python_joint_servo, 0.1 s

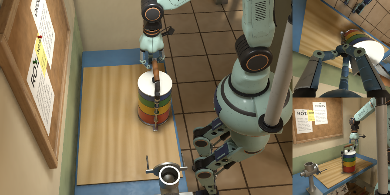R joints -6 -1 117 -1 57 -92, 363 36 223, 0 0 -100, -14 99 0, 11, tips 0 -7 142, 10 -12 139, -1 17 142. Torso joints 279. Base. Camera 334 947 1095, 3 -64 -76, -100 -5 0
arm.servo_j([-0.101, -0.022, 2.043, -0.015, 0.988, -1.602])
arm.gripper.move(0.011)
arm.move_thumb(0.000, -0.007, 0.142)
arm.move_index(0.010, -0.012, 0.139)
arm.move_middle(-0.001, 0.017, 0.142)
torso.move(0.279)
base.move(0.000, 0.000, 0.000)

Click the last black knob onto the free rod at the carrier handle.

arm.servo_j([-0.102, -0.030, 2.026, -0.016, 1.016, -1.604])
arm.gripper.move(0.012)
arm.move_thumb(0.000, -0.010, 0.142)
arm.move_index(0.011, -0.009, 0.139)
arm.move_middle(-0.005, 0.019, 0.142)
